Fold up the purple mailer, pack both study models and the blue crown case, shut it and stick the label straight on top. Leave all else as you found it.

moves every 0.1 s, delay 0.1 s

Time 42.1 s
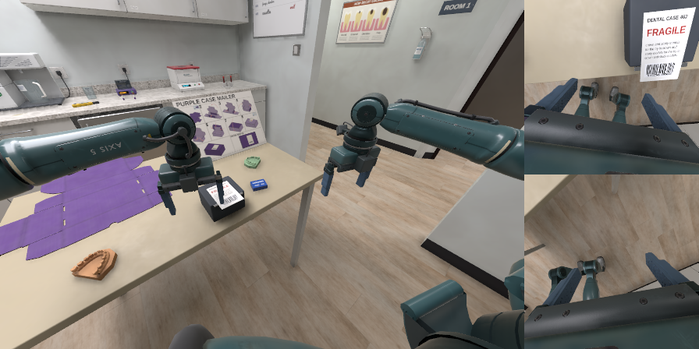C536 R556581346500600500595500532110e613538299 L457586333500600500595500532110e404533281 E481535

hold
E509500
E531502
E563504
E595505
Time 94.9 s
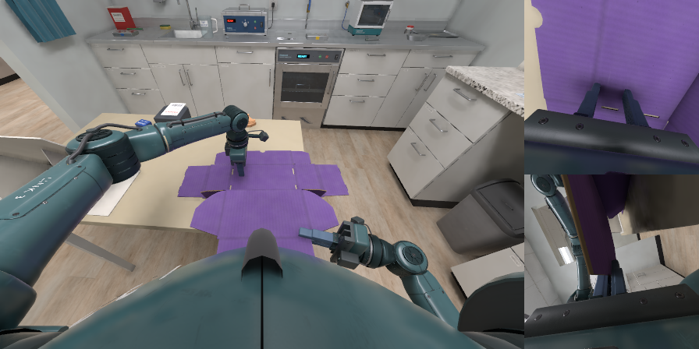C549 R520598295403503525501599489003e589601206 L480624364500600501499501400039e428556310 E500549

R499482530482501501500 L500511496
R499485530481501501500
R499487530480501501500
R499490529480501501500
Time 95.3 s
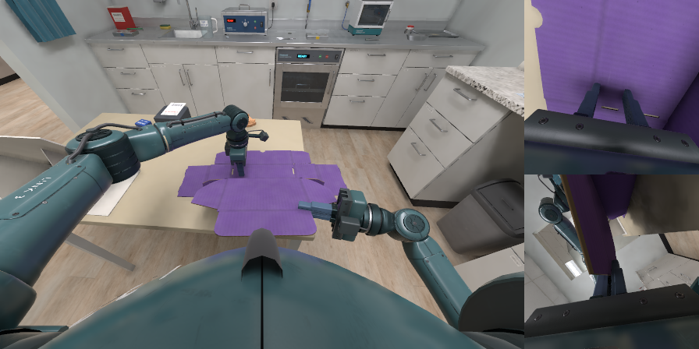C549 R520590307403510524501593463003e596603222 L480624364500600501499501400039e428556310 E500549

R499492529480501501500
R499494529480501501500
R499497529480501501500
R499499529479501501500
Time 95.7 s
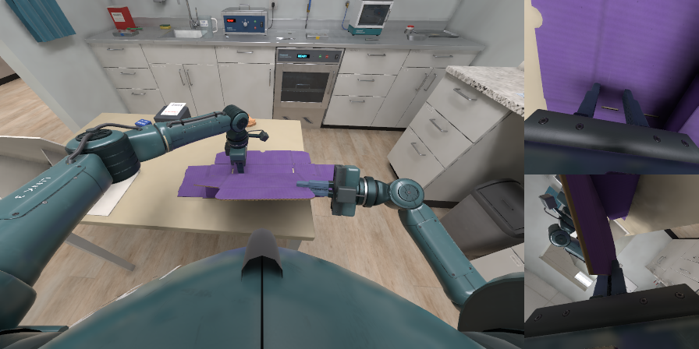C549 R520586318404517521501580440003e601602239 L480624363500600501499501400039e428556310 E500549

R499501528479501501500
R499504527480501501500
R499508528479501501500
R499514530478501501500
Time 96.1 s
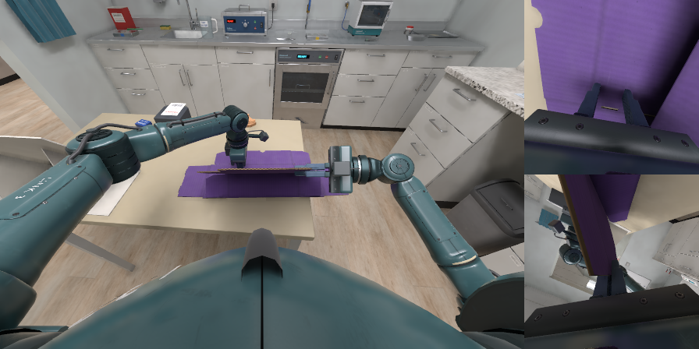C549 R520584329404522515501561420003e601599255 L480624364500600502499502400038e428556311 E500549

R499517528479501501500
R499519521486501500500
hold
hold
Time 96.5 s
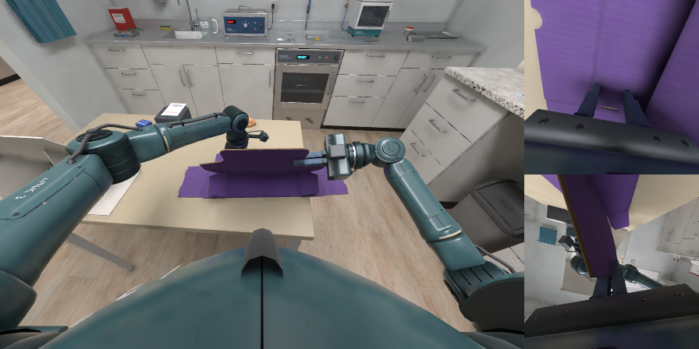C548 R521584337404524511501544410003e600596265 L480624364500600502499502400039e428556311 E500549

R499515504495502501500
R499515503
hold
R500511500500500501500
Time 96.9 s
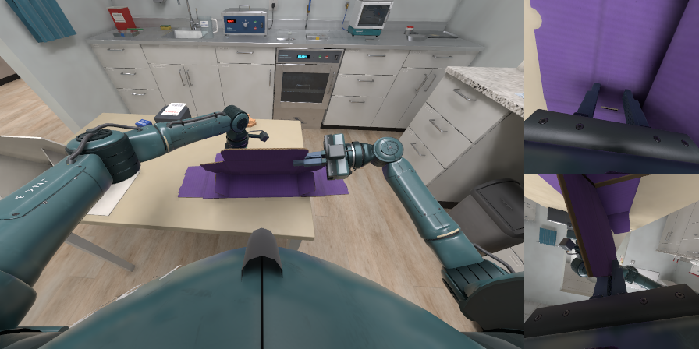C549 R521584337404525511501544410003e599596266 L480624364500600501499501400039e428556311 E500549

R500505495507499501500
R500500486512499502500
R501495478515499502500
R501492469515499502500
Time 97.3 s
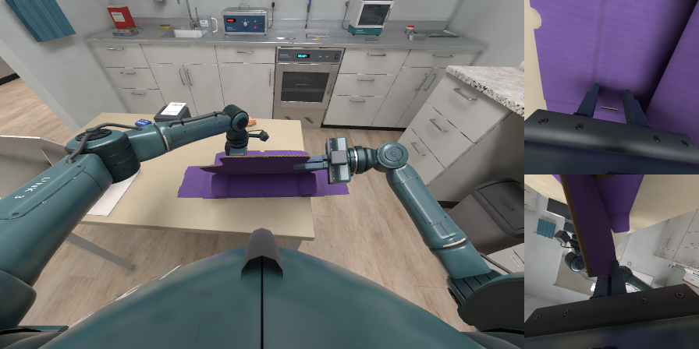C549 R520583332404523513503557418003e600597261 L480624363500600500499500400040e428556310 E500549

R502491463514499502500
R502494458513499502500
R503499458511499502527e503504454
R502502470507499502500e500503465
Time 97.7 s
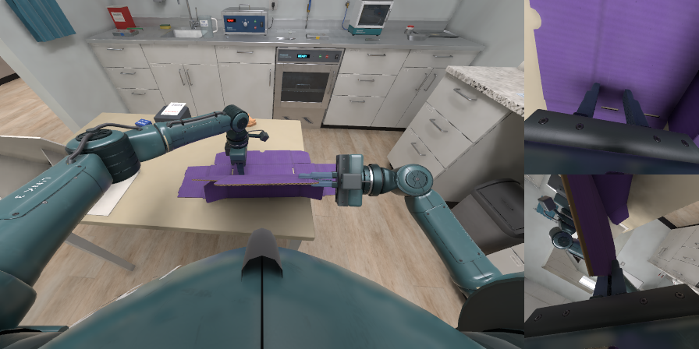C549 R521580315403519518503574433003e605598245 L480624363500600500499500400040e428556310 E500549

R501502489
R501501499
hold
hold
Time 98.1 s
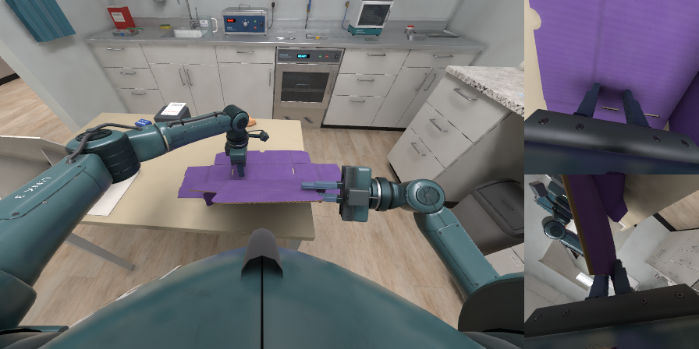C549 R521580309403518518502577436016e605599236 L480624363500600500499500400040e428556310 E500549

hold
hold
hold
hold
R522497497500500500510
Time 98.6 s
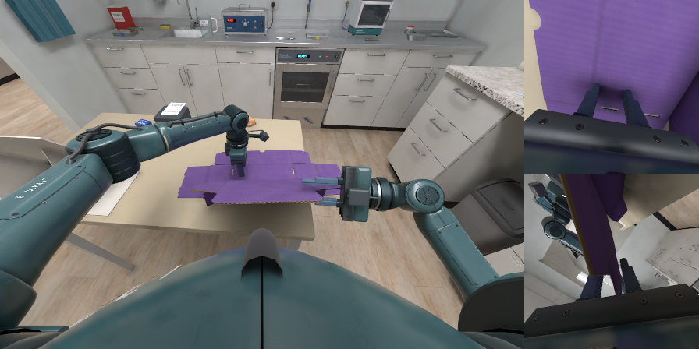C549 R521580309403517517502577436030e605599236 L480624363500600500499500400040e428556310 E500549

R544492495500500500515
R546483500
R535475509500499500511
R518474518501497496500
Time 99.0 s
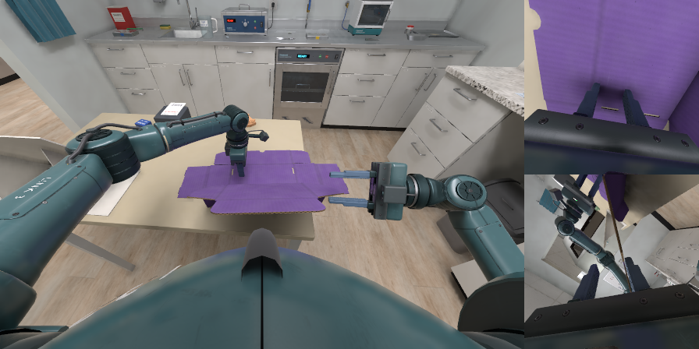C549 R537575309403518518502577436049e610594231 L480624363500600500499500400040e428556310 E500549

R502478522503494491505 L499511497
R493489519504493487500 L499509493500501500500
R490499514504492485506 L498508487e489500498
R489504509504491484500 L498508482500502500500
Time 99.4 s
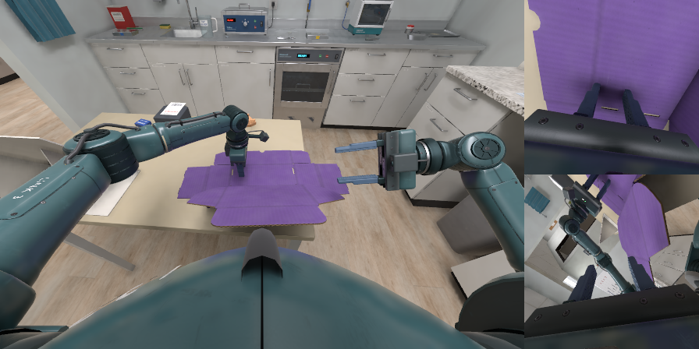C549 R538568316406532510520578440059e616586247 L480624362500600501498501400039e427556310 E500549

R489506507504491484506 L497508479500503500500
R489508507504492485500 L497509478
R489508507504492485506 L497506480499502501503
R489508507505491484500 L498490488
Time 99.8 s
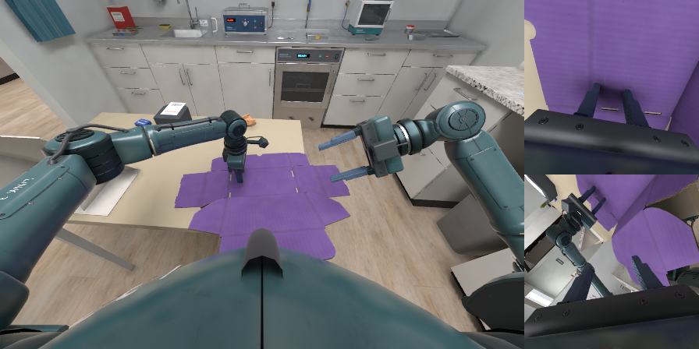C549 R534571320415553501545573449071e616580263 L479624354500600501495501400039e421555309 E500549

R489508507505491484505 L498474500499500500515
R490507507504492484500 L499474516499498499500
R491507507504492484506 L498489527498497500516
R491508508504491484500 L498497531498497500500
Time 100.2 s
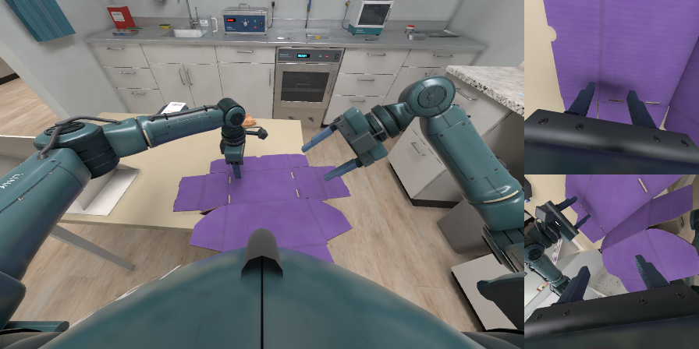C549 R529574323431573496568562461082e610576277 L478616357500600499496499400059e421552309 E500549

R491508507505491484506 L497498531498496500516
R491507507505492484500 L497499532498496500500
R491507507504492484505e482485524 L498499530499497500500
R491507508504491485500e486477523 L499499518500498501500
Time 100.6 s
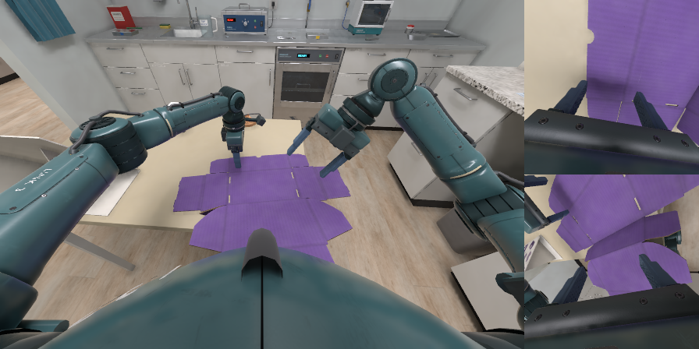C549 R526577326452588493586545475094e602571289 L477615371500600495502495400079e433551312 E500549

R491506508505491485506e489469522
R491506508505492484500e487469521 L499500501
R490507508505492484506e483470520
R487509509505492485500e480470519
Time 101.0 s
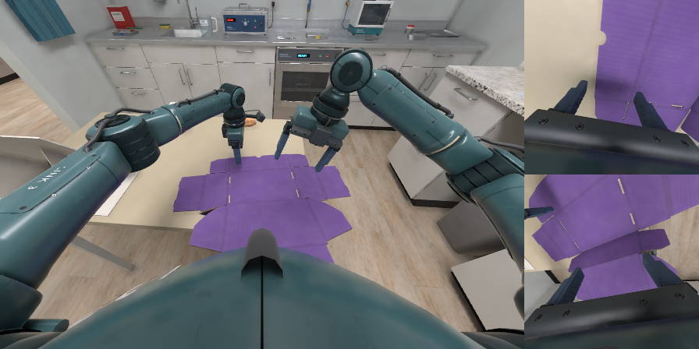C549 R522580330475597495596524489105e596559299 L477614374500600495503495400079e439551312 E500549

R484512509505492485503e474478518
R476519508504493487500e465491517
R468526506503494489500
R463530504
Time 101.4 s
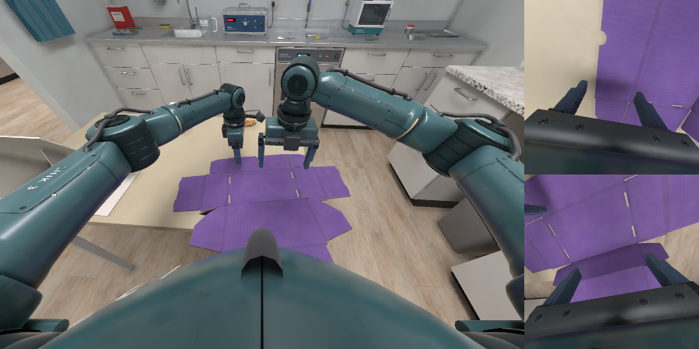C549 R513587334497600499600503501110e584550307 L477615374500600496503496400079e439551312 E500549

R463531501501499499500
R477520500
hold
hold
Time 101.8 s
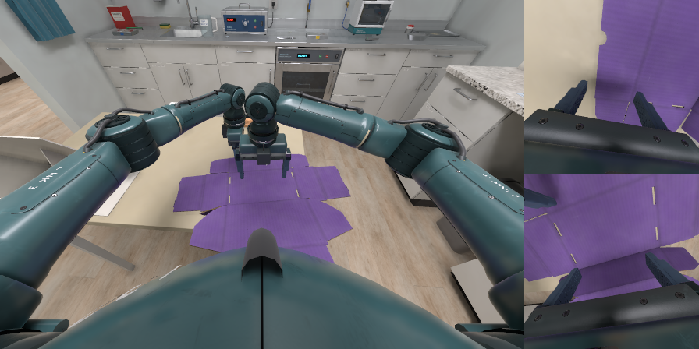C549 R501597335501600500600499503110e570554311 L477615374500600496503496400079e439551312 E500549

R500500500
R500504500
R503519503500498500500
R506536506500496500500
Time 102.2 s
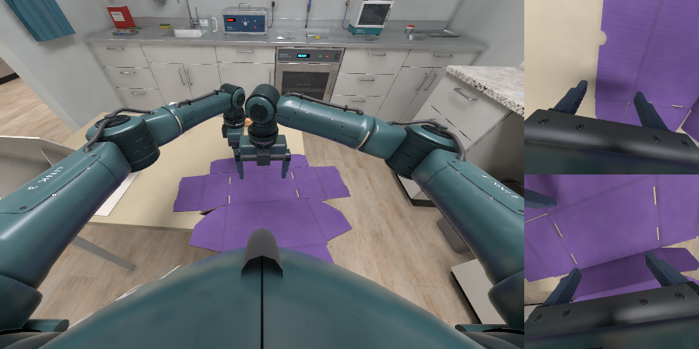C549 R501599335500600500600500503110e570554311 L477615374500600496503496400079e439551312 E500549

R506544507500495500500
R506543506500495500500 L500502501
R504534504 L497512501500496499500
R501525501e499508498 L496523501500492499500
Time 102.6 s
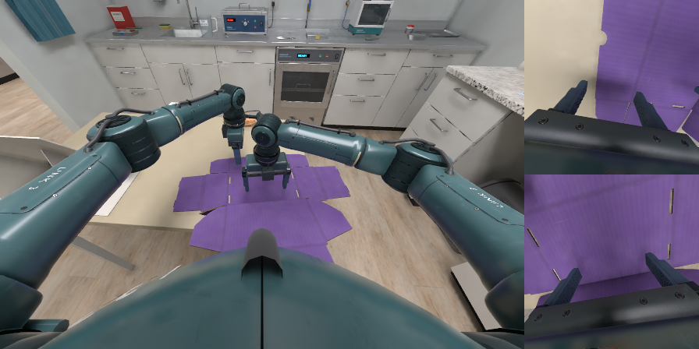C549 R503617338500600500599500510110e571562308 L477616374500600496504496400079e440551312 E500549

R500521500 L496524501
R500518500 L499520499
R501515500 L501512495
L501505492
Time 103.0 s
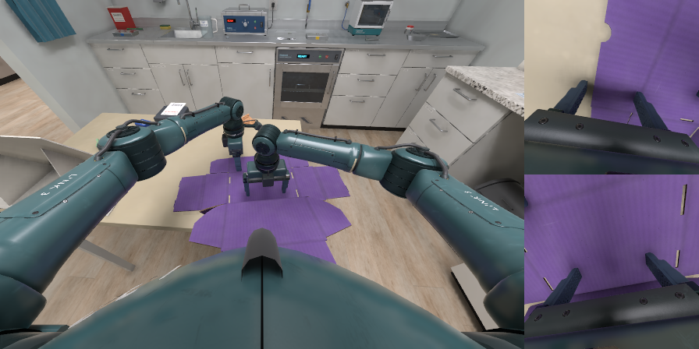C549 R503622339500600501599500510109e571565308 L476624374501600496510496401079e441556312 E500549

R501515500 L501504489e485499501
L501503489
L501495491
L501486491498500500500
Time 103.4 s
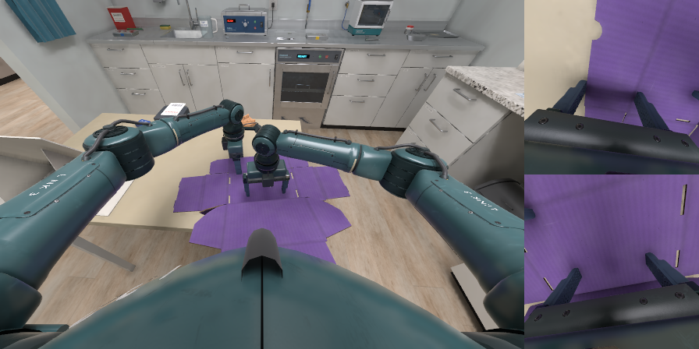C549 R503622338500600500599500511109e571565308 L476624371500600497510497401083e435555312 E500549

L503481490
L503481488
L504482485497500500507
L504484484
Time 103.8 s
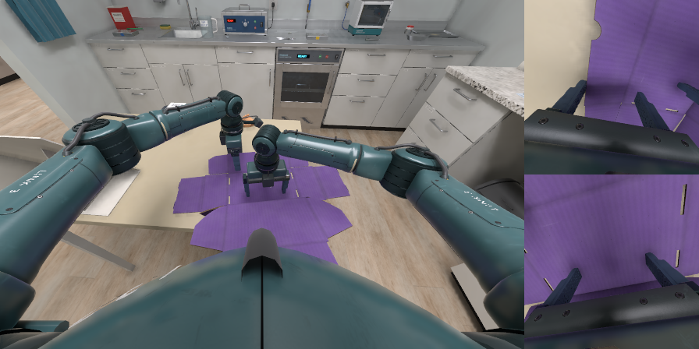C549 R503622338500600500599500511109e571565308 L476615368500600498511498401083e430552312 E500549

L503488494496501499500
L501492507
L499501517
L498511519
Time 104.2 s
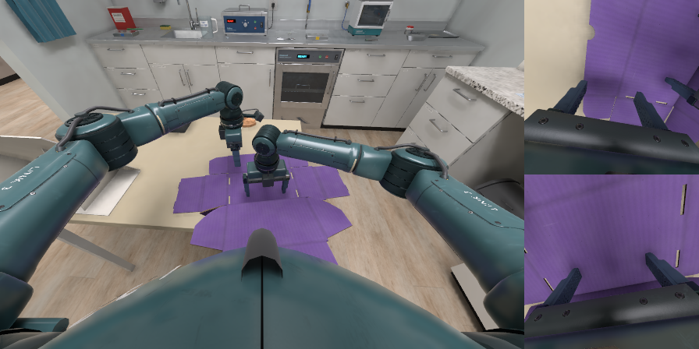C549 R503622339500600500599500511109e571565308 L476610368501600496510496401080e429549312 E500549

L498520515
L499523510
L499523506
L500522503
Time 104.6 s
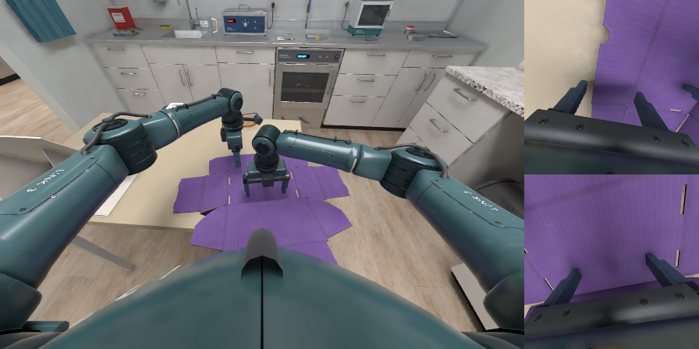C549 R503622339500600500599500511109e571565308 L476618373501600495510495401080e437552313 E500549

L500514499
L501506495
L501501493
L500500492e486495500
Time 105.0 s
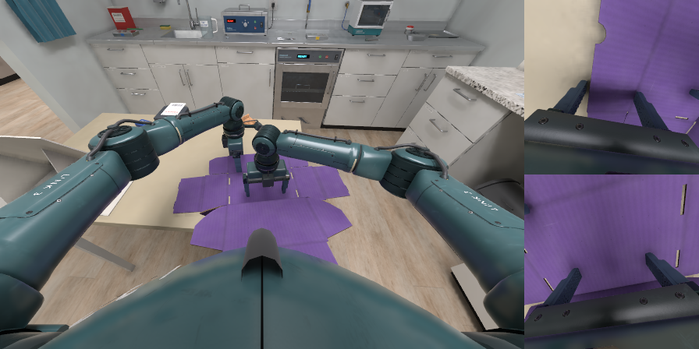C549 R503622339500600500599500511109e571565308 L476623372501600495510495401080e437555312 E500549

L500494493e487493500
L500487492
L501485488
L501486486
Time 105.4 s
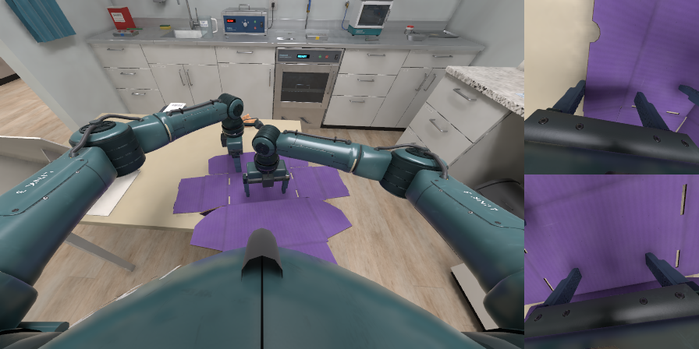C549 R503622338500600500599500511109e571565308 L476618368501600497510497401082e432553312 E500549

L501488484
L501491482
L502494480
L501497479497500500484
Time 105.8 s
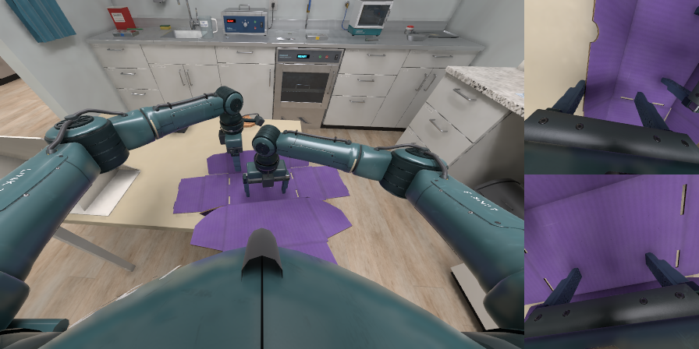C549 R503622338500600500599500511109e571565308 L477611363501600498511498401082e425550311 E500549

L501504485499500500500
L501510494500500501476
L501512498501501501500
L500512500501501500481
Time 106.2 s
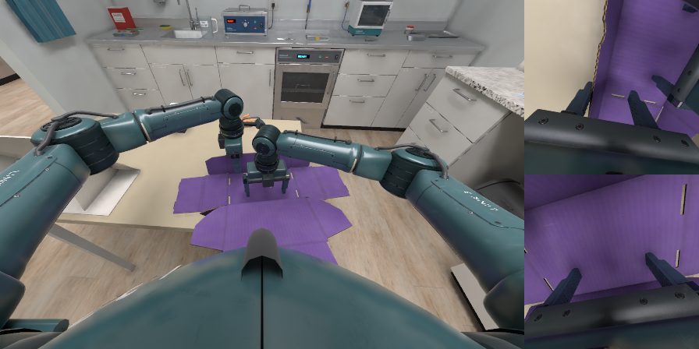C549 R503622339500600500599500511109e571565308 L478612358500600500511500401055e421550310 E500549

L499510503500500500500
L499509505499500500481
L500508506
L499508507499500500482
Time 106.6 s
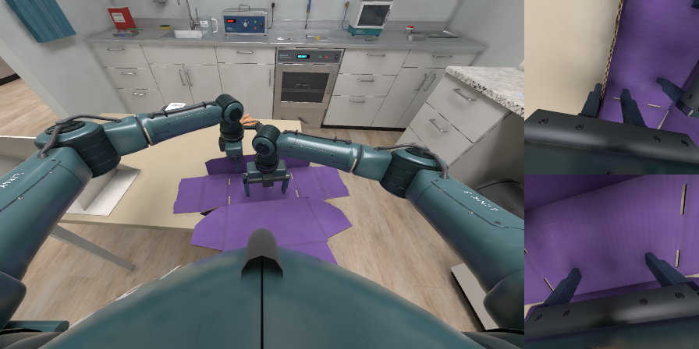C549 R503622339500600500599500511109e571565308 L477615359500600501510501401028e421552310 E500549

L499507508
L500507507
L500505505
hold
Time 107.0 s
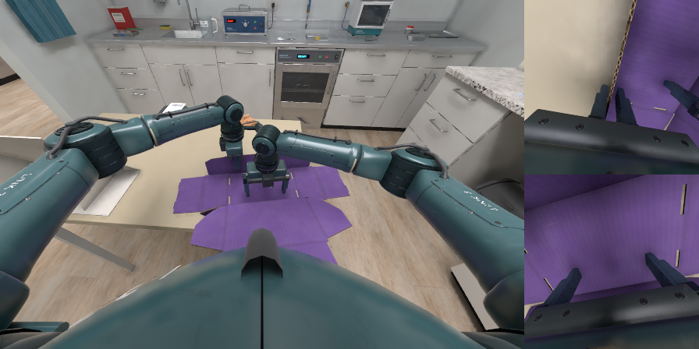C549 R503622338500600500599500511109e571565308 L477617362500600500511500401015e423553310 E500549

hold
L500502501500500500485
hold
hold
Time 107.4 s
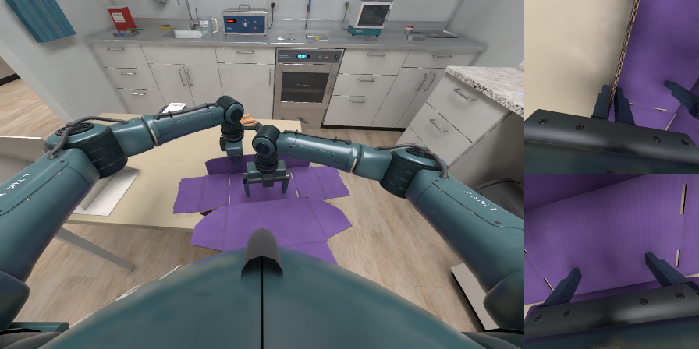C549 R503622339500600500599500511109e571565308 L477617362500600501510501401007e424553310 E500549

hold
hold
hold
R501493501499500500500 L499504503
R502473501499500500487 L498506503501499501500
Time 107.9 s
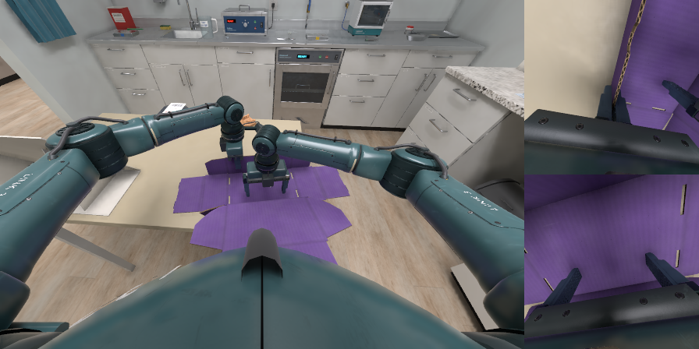C549 R503622339500600501599500511109e571565308 L477617361500600499511499401003e424553311 E500549

R507463503500500501500 L498507502
R515469504500499502476
R520481507
R521489508499500502480
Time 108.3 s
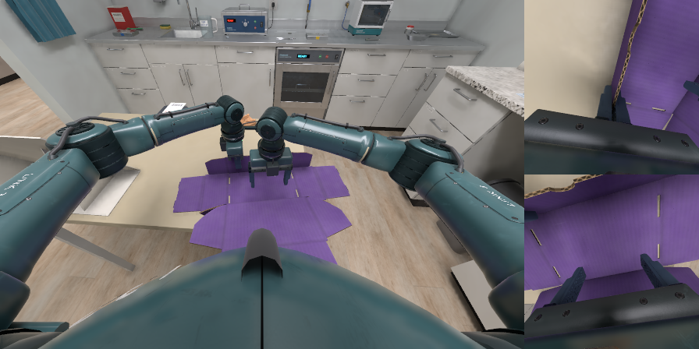C549 R507610339499600500599501512089e575560308 L477617361500600499511499401003e424553310 E500549

R521492508499500502500
R521492507500500502481
R521492507500500502500
R521493508499500502481e517493495
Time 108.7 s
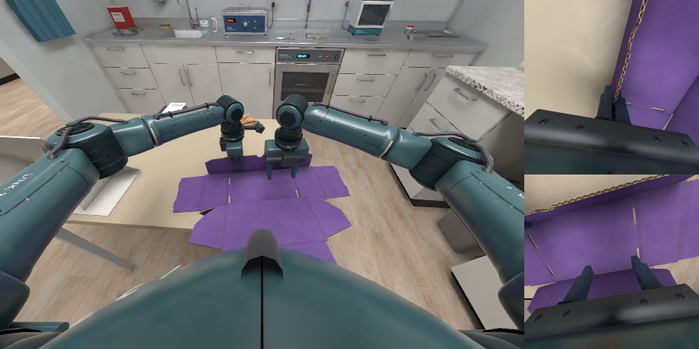C549 R516605342496600500599504512061e583558306 L477617361500600499511499401003e424553310 E500549

R521493509499500502500
R521493512500500502481
R521493516500500502500
R520494522499500502483
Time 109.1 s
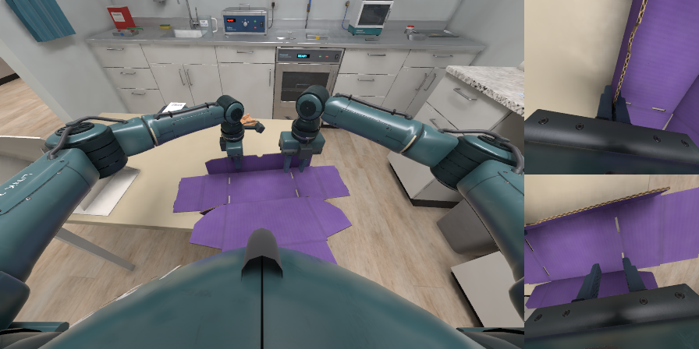C549 R525601346493600499599507512033e590555304 L477617361500600499511499401003e424553310 E500549

R518496532499501503500
R515497541500500504481
R514499547500500504500
R512502547500500503500
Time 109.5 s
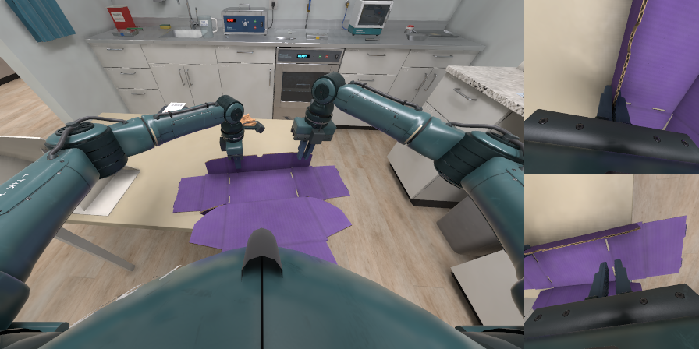C549 R533599359488599498599512512007e589553305 L477617361500600499511499401003e424553310 E500549

R509515538500500502500
R506531525500500502500
R503544510
R501548499e498518496
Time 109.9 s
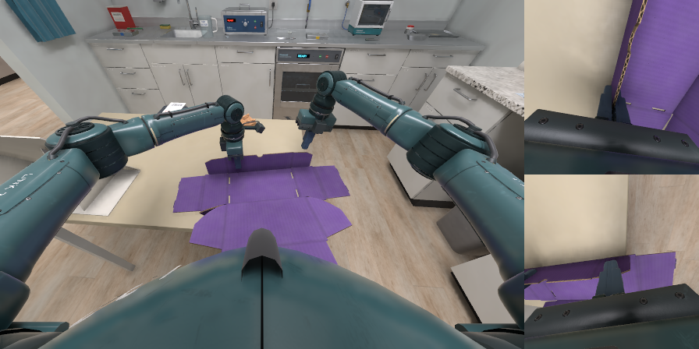C549 R538604375483599497598517512000e578553309 L477617361500600499511499401003e424553310 E500549

R503532486
R507513477
R504504472
R497502471
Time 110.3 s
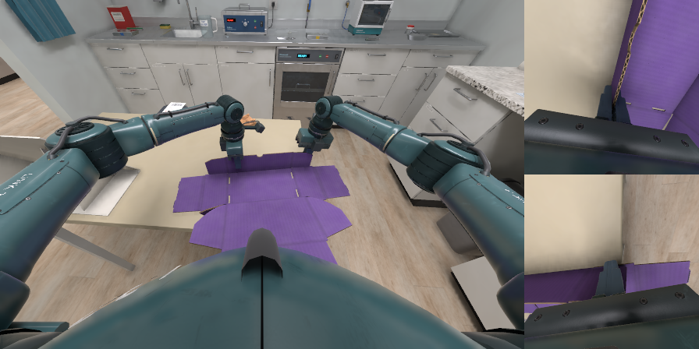C549 R539618370483599498598517512000e584560305 L477616361500600499511499401003e424553310 E500549

R488501473
R481501477
R475501483
R471501489
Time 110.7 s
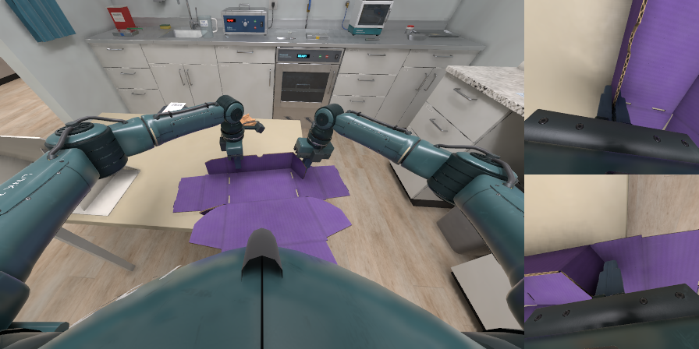C549 R535618358483599498598517511000e591562301 L477616361500600499511499401003e424553310 E500549

R468501497
R468501505
R472500515
R478500519
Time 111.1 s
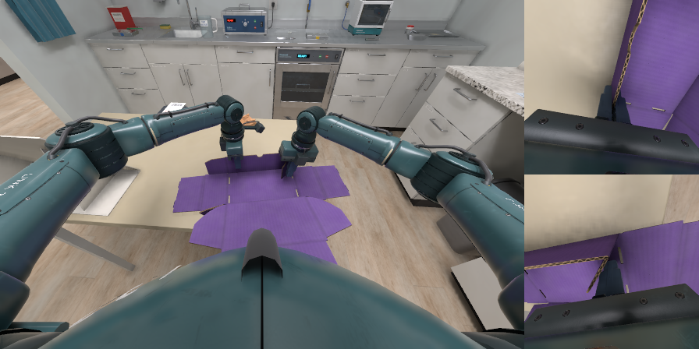C549 R522618356483599498598517511000e583564304 L477616361500600499511499401003e424553310 E500549

R487501513
R497501504
R510500492e516498496
R520500484500500501500
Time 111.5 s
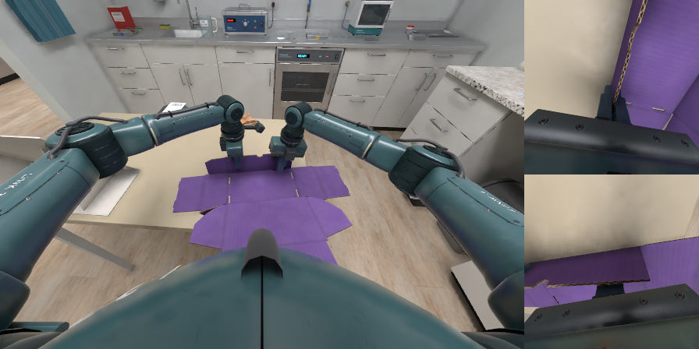C549 R516618361483599498598517512000e575563307 L477616361500600499511499401003e424553310 E500549

R525501486500500505500
R527501492499501508500
R525501498498501510500
R520501503498500511500
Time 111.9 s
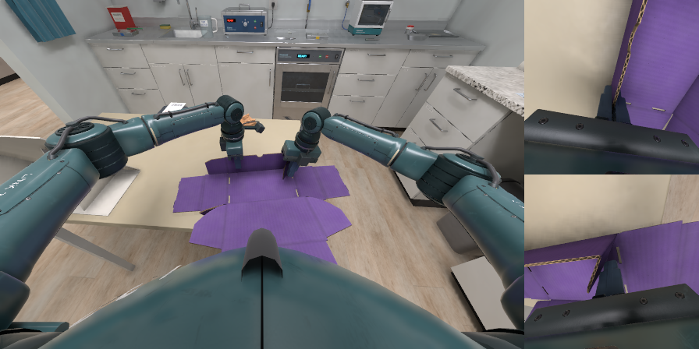C549 R526618355477597498597523511000e589564302 L477617361500600499511499401003e424553310 E500549

R511501503499500508500
R504501502
hold
hold
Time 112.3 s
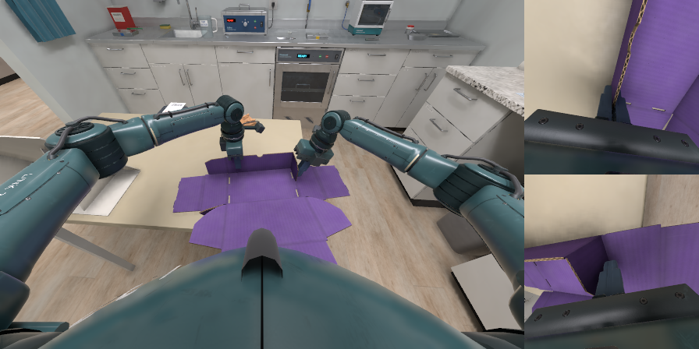C549 R531618356466594497593534511000e594566298 L477617361500600499511499401003e424553310 E500549

hold
hold
R499502501
hold
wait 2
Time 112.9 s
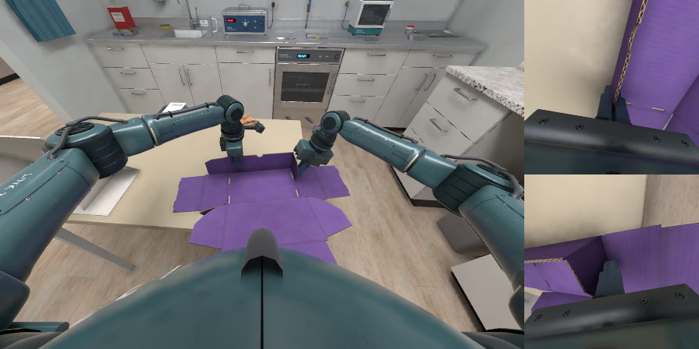C549 R531618356466594497593534511000e594566298 L477617361500600499511499401003e424553310 E500549

R516498490499500508500
R531494480498500515500
R538493475498500518500
R535493473497500519500e538500461
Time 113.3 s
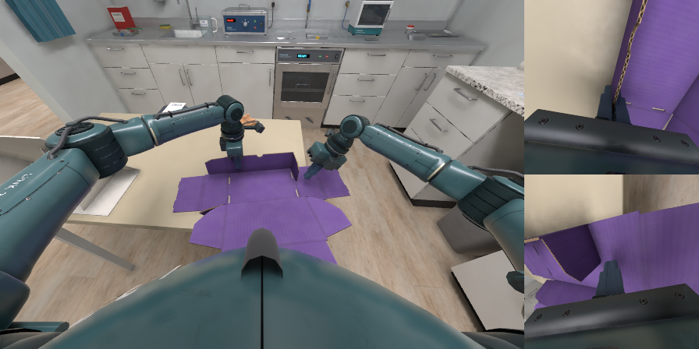C549 R540617350453588495587547510000e603567291 L477617361500600499511499401003e423553310 E500549

R530495466497500518500 L498507501
R524496458498500516500
R518497453498500515500
R513497452498500515500
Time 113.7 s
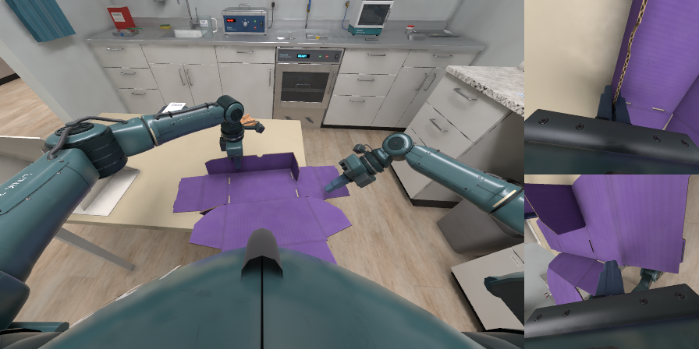C549 R552614333432573492572569509000e619567272 L477617361500600500511500401003e423553310 E500549

R505498452498500514500
R495499458498500511500
R479500477
R468501499e494508511
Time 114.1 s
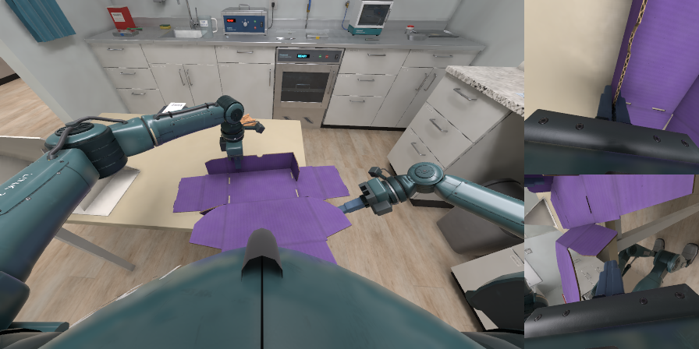C549 R552613313420559491559581507000e628562255 L477617361500600500511500401003e423553310 E500549

R474503516498500496500
R490505527497500492500
R499506530497499488500
R502508529497499484500
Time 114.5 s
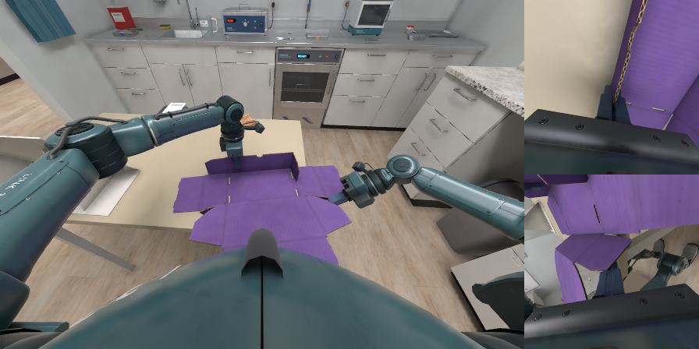C549 R544615321425565489565576505000e624566262 L477617361500600500511500401003e423553310 E500549

R500507528497499482500
R496507526497498482500
R491506524496498482500
R487505522496498482500
